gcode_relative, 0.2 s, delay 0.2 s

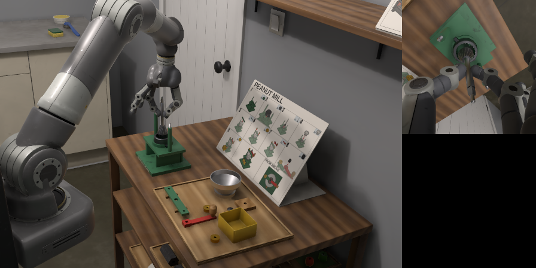R 654 220 200, -3 6 -100, -46 89 7, 4, tips 0 -16 175, 30 94 176, 0 11 177, -30 94 176. Camera -350 -863 855, 67 60 -45, 68 -73 4

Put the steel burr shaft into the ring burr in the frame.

G91 G1 X0.2 Y-1.4 Z-4.6 A0.5 B0.0 C-0.5 S0.0
